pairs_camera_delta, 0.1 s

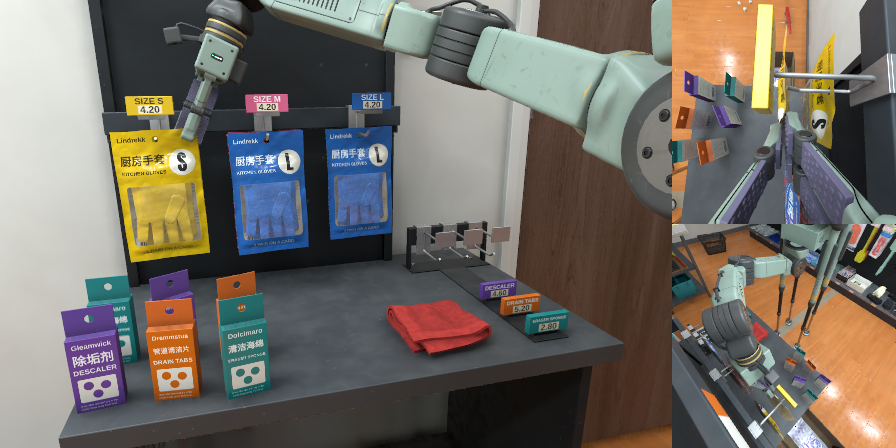R -238 -152 748, -39 91 13, -27 -24 93, 1. Base. Camera 1056, -2 -97 -26

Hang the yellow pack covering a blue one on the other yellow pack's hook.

position x=-2 y=+1 z=+10 rotation rx=+0.1 ry=+0.5 rz=+0.2 grip=-1 | base forward=+0 left=+0 turn_left=+0.0
